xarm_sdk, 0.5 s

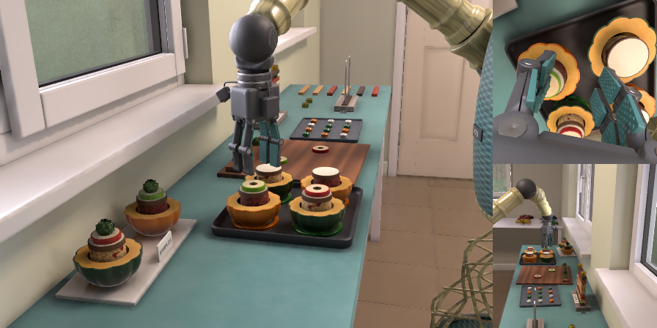R 676 229 115, 0 0 -100, -68 -73 0, 56. Camera 571 1182 431, 12 -94 -32, -99 -12 -4
arm.set_servo_cartesian([675.7, 228.8, 114.9, -179.9, 0.1, -43.2])
arm.set_gripper_position(424)

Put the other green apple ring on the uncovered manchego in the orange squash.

arm.set_servo_cartesian([666.1, 100.8, 117.9, -180.0, 0.1, -43.2])
